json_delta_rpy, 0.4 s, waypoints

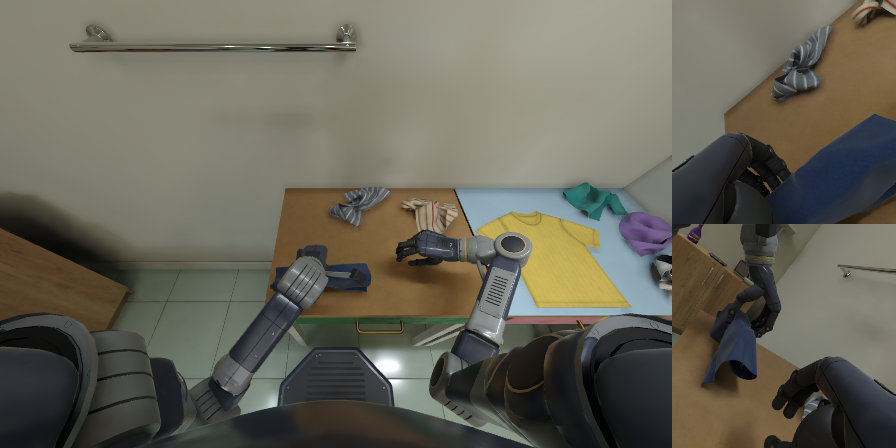R 391 -199 873, 14 43 -89, 27 85 46, 24, tips 15 27 124, 24 67 125, 6 66 125, -10 40 66, -21 39 59. L 359 42 861, -1 0 -100, -100 0 1, 46, tips 16 -11 124, 21 -72 125, 4 -70 125, -13 -68 122, -27 -67 109. Base. Head 0 54. Camera 105 -1 1447, 58 0 -81, 0 -100 0

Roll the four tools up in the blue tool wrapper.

{"right": {"position": {"x": 0.1, "y": 0.0, "z": 0.0}, "grip": 0.26, "thumb": {"thumb_x": -0.7, "thumb_y": -0.8, "thumb_z": 0.5}, "middle": {"middle_x": -0.1, "middle_y": 0.2, "middle_z": -0.1}, "ring": {"ring_x": 0.0, "ring_y": -0.1, "ring_z": 0.0}, "little": {"little_x": 0.1, "little_y": 0.4, "little_z": -0.2}}, "left": {"position": {"x": 2.1, "y": 0.1, "z": -13.3}, "rotation": {"roll": 0.0, "pitch": 2.6, "yaw": 0.5}, "grip": 0.32, "thumb": {"thumb_x": -0.4, "thumb_y": -9.2, "thumb_z": -0.7}, "index": {"index_x": -0.1, "index_y": 4.9, "index_z": -0.9}, "middle": {"middle_x": 0.1, "middle_y": 0.8, "middle_z": -0.2}, "ring": {"ring_x": -0.4, "ring_y": 2.2, "ring_z": -0.3}, "little": {"little_x": 0.0, "little_y": -0.7, "little_z": 0.0}}, "base": {"forward": -0.2, "left": -0.1, "turn_left": 0.0}, "head": {"pan": -0.1, "tilt": 0.0}}
